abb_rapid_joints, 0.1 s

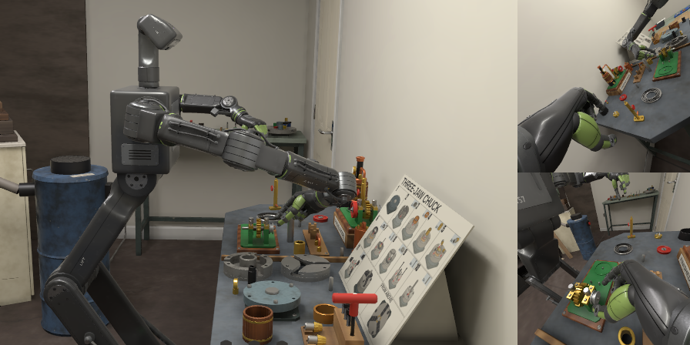R joints 82 34 -106 54 146 -99 -61, 420 -203 89, -74 -2 -68, -4 100 1, 26, tips 15 19 124, 15 75 125, 6 43 70, -10 41 61, -22 39 56. L joints 96 106 -98 121 133 -42 -55, 366 334 205, 27 -31 -91, -61 68 -41, 35, tips 15 -13 125, 15 -81 126, 6 -43 74, -10 -40 66, -21 -39 60. Torso joints 449. Base. Camera 305 -1729 546, 3 98 -21, 100 -3 3
T_ROB_R: MoveAbsJ [81.5,33.7,-105.8,54.1,146.5,-99.0,-61.2], vmax, fine, tool0;
T_ROB_R: g_MoveTo 25.5;
T_ROB_R: Set_thumb [14.5,18.5,124.2];
T_ROB_R: Set_index [14.7,75.0,125.4];
T_ROB_R: Set_middle [6.5,43.1,69.8];
T_ROB_R: Set_ring [-10.3,40.7,61.3];
T_ROB_R: Set_little [-21.6,39.0,55.6];
T_ROB_L: MoveAbsJ [95.8,106.4,-97.8,121.2,133.2,-42.0,-54.6], vmax, fine, tool0;
T_ROB_L: g_MoveTo 34.7;
T_ROB_L: Set_thumb [14.7,-12.7,124.8];
T_ROB_L: Set_index [15.1,-81.3,125.7];
T_ROB_L: Set_middle [6.3,-43.4,74.3];
T_ROB_L: Set_ring [-9.8,-40.3,66.0];
T_ROB_L: Set_little [-21.5,-39.3,59.7];
Set_torso [449.3];
Set_base [0.0,0.0,0.0];

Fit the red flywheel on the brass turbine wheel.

T_ROB_R: MoveAbsJ [81.8,33.2,-105.5,53.0,146.5,-99.9,-61.1], vmax, fine, tool0;
T_ROB_R: g_MoveTo 26.2;
T_ROB_R: Set_thumb [14.6,18.7,124.3];
T_ROB_R: Set_index [14.7,74.7,125.4];
T_ROB_R: Set_middle [6.5,43.7,73.4];
T_ROB_R: Set_ring [-10.3,40.9,64.1];
T_ROB_R: Set_little [-21.1,39.3,58.2];
T_ROB_L: g_MoveTo 34.3;
T_ROB_L: Set_thumb [14.7,-12.5,124.8];
T_ROB_L: Set_index [15.0,-81.1,125.7];
T_ROB_L: Set_middle [6.3,-43.4,74.4];
T_ROB_L: Set_ring [-9.8,-40.4,66.1];
T_ROB_L: Set_little [-21.3,-39.3,59.7];
Set_base [0.1,-0.2,0.0];
